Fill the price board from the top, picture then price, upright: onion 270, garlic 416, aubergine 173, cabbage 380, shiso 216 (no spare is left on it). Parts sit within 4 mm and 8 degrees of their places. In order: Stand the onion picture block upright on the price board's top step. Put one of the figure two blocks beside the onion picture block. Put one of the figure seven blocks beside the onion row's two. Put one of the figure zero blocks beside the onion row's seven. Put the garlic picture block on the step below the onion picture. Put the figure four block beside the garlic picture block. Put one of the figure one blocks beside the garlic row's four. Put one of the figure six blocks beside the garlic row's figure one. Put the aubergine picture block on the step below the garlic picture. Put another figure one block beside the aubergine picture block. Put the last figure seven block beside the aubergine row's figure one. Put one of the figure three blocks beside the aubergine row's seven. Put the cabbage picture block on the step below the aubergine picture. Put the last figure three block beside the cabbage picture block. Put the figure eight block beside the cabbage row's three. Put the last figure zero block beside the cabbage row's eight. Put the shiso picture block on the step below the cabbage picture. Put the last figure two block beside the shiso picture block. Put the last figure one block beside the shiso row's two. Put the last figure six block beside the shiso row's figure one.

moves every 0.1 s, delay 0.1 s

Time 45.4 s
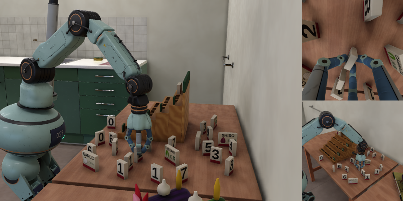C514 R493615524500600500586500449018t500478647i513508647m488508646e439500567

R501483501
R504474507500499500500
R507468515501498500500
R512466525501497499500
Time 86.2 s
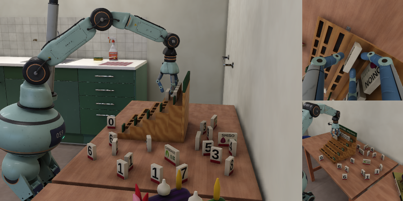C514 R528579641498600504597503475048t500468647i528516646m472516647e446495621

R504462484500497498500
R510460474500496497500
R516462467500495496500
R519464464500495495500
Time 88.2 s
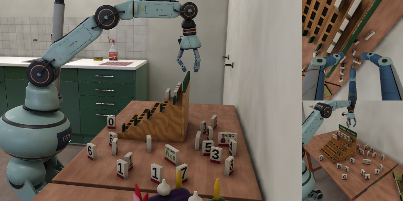C514 R555548598511599504599490489048t500468647i528516646m472516647e462494594

B541470500
B536474500
B527482500
B516489500
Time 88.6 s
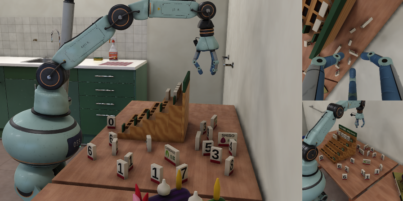C514 R569548583510599504599490489048t500468647i528516646m472516647e475494580

hold
hold
hold
hold
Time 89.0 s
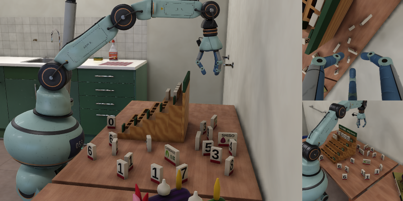C514 R569548583511599504599490489048t500468647i528516646m472516647e476494579

hold
hold
hold
R502506496500499499500
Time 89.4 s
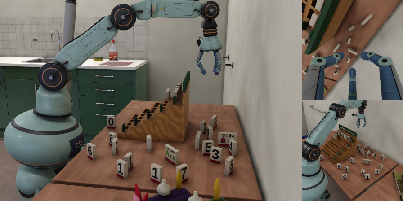C514 R569548583511599504599490489048t500468647i528516646m472516647e476494579

R505514489
R508525481500498498500
R511534475499496497500
R512538472499496496500
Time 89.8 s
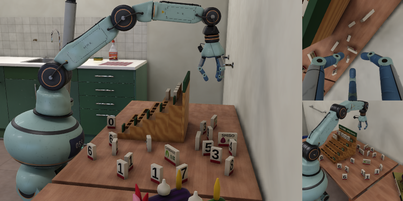C514 R573558576513599504599487493048t500468647i528516646m472516647e478495576

R513540470499496496500
R513539471499496496500
R513540470499496496500
R513539470499496496500
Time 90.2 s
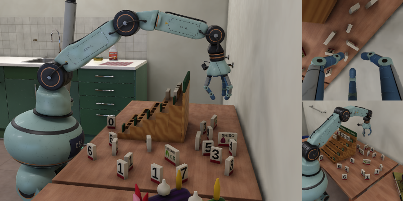C514 R579577561519598504598481500048t500468647i528516646m472516647e482502570

R513540471499496496500
R513540471499496496500
R513538472498496496500
R511535474498496496500
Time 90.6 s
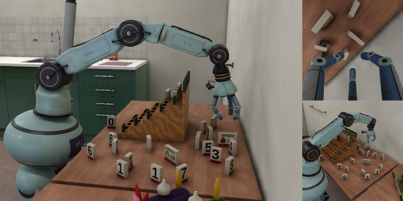C514 R584592550523597503597477506048t500468647i528516646m472516647e487512564

R510531477499497496500
R507522484499498497500
R505514489
R502507495
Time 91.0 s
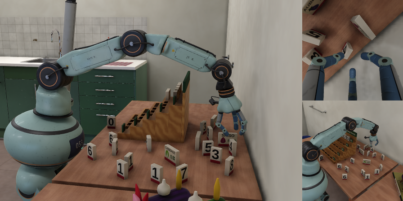C514 R588603542526596503596473510048t500468647i528516646m472516647e489520560

hold
R500499500
hold
hold
R501507500
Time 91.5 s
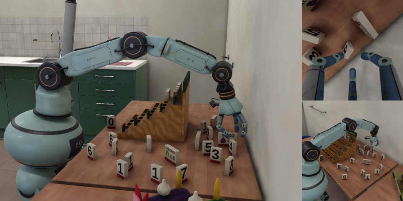C514 R588603542527596503596473510048t500468647i528516646m472516647e489520559

R501514501500501499500
R501520501
R500521500
R500518500
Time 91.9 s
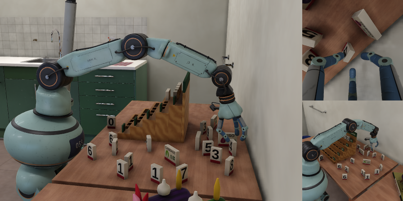C514 R588610542527596502596473509048t500468647i528516646m472516647e491524559

R499512500
R499507500
hold
hold
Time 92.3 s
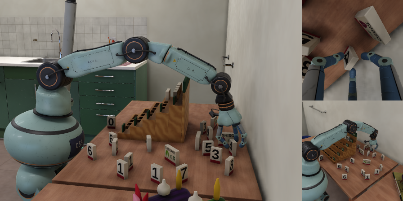C514 R588614542528596502596472509048t500468647i528516646m472516647e491525559

hold
Rt500511500i493496502m507496502
hold
Ri492495501m508495501
Rt500504499i490494498m511494498
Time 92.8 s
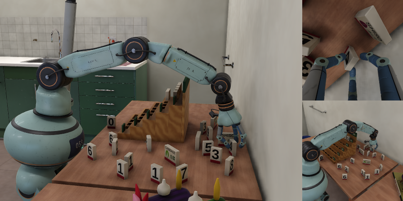C514 R588614542528596502596472509034t500477647i523513648m477513648e491525559

Ri492495498
hold
Rm508495498
Rt500503499m509493497
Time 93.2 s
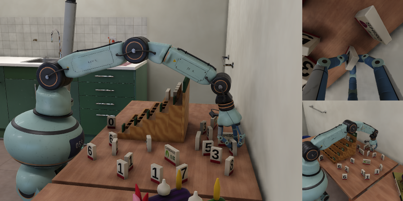C514 R588614542528596502596472509022t500478647i515508647m484510647e491525559

Rt500505498m510492496
Rt500507498m509491495
Rt500508497
Rt500509497m506491494
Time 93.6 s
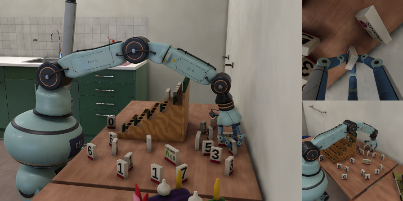C514 R588614542528596502596472509019t500478647i514508646m488508647e491525559

R500499500
R501492500
R499483500500501500500
R492475500501501500500
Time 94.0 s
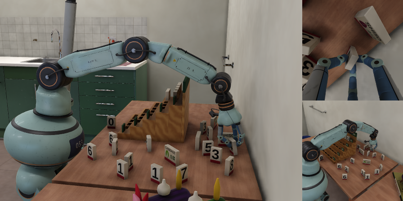C514 R588611542528596502596472508018t500478647i514508646m488508646e490523559

R483469499501501500500
R472466499502502500500
R463465499503503500500
R458465500503503501500
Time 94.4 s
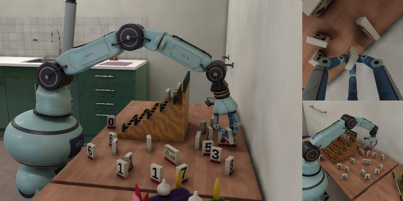C514 R579599542528596504596472506018t500478647i514508646m488508646e481504560

R457465501503503501500
R457467504502503501500
R457468507502503501500
R457469511502503501500
